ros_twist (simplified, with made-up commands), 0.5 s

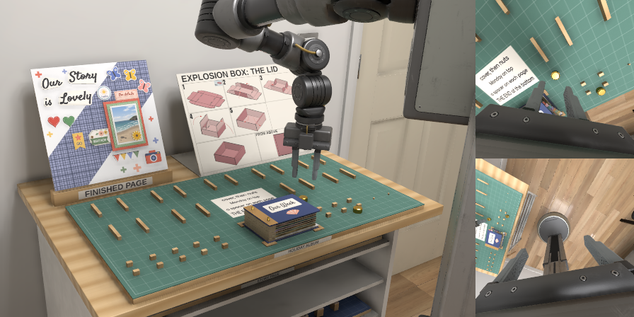R 305 -87 1318, 0 0 -100, 0 -100 0, 110. L 385 380 933, 0 0 -100, 6 -100 0, 38. Base. Camera -842 189 1448, 89 27 -37, 30 -95 3

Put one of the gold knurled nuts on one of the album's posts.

right_twist: {linear: {x: 0.000, y: 0.000, z: 0.000}, angular: {x: 0.00, y: 0.00, z: 0.00}}
right_gripper: {position: 0.110}
left_twist: {linear: {x: 0.004, y: -0.001, z: -0.007}, angular: {x: 0.00, y: 0.00, z: 0.02}}
left_gripper: {position: 0.038}
cmd_vel: {linear: {x: 0.000, y: 0.000}, angular: {z: 0.000}}
